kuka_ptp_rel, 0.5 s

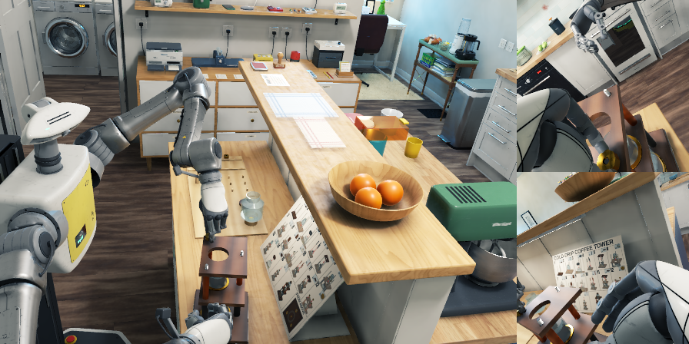R joints 20 69 3 88 -53 78 -169, 524 -361 1090, -29 82 -50, 94 33 0, 19, tips 16 33 134, 25 69 135, 6 68 135, -11 69 131. L joints 115 52 -91 126 92 -39 35, 506 -59 1075, 1 1 -100, -36 93 0, 9, tips 16 -33 134, 16 -69 135, 7 -48 69, -11 -46 61. Torso joints 640. Base. Camera 591 -1080 1888, 3 86 -50, 100 1 8

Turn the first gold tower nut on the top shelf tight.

R: PTP_REL {A1 -0.16, A2 -0.03, A3 0.08, A4 0.12, A5 -0.03, A6 -0.07, A7 -0.04}
R: GRIP(19.3)
L: PTP_REL {A1 -17.51, A2 -12.00, A3 26.22, A4 -23.88, A5 33.51, A6 -34.46, A7 -72.87}
L: GRIP(0.0)
SET_torso({t1 1.0})
